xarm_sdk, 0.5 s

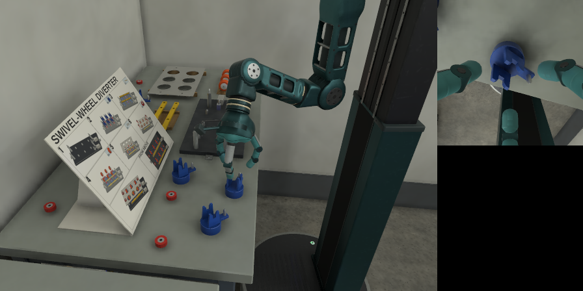R 324 149 95, 0 0 -100, -32 -95 0, 65, tips 0 -41 152, 35 20 153, -35 20 153. Base. Camera 377 877 632, -1 -84 -55, -100 1 1
arm.set_servo_cartesian([323.5, 148.8, 95.3, 179.8, 0.1, -18.9])
arm.set_gripper_position(372)
arm.move_thumb(0.0, -41.1, 152.3)
arm.move_index(35.0, 20.2, 152.6)
arm.move_middle(-35.0, 20.2, 152.6)
base.move(0.0, 0.0, 0.0)

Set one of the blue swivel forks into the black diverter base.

arm.set_servo_cartesian([323.1, 152.8, 42.5, 179.9, 0.1, -18.5])
arm.set_gripper_position(374)
arm.move_thumb(0.0, -41.5, 152.7)
arm.move_index(35.0, 20.8, 152.7)
arm.move_middle(-35.0, 20.8, 152.7)
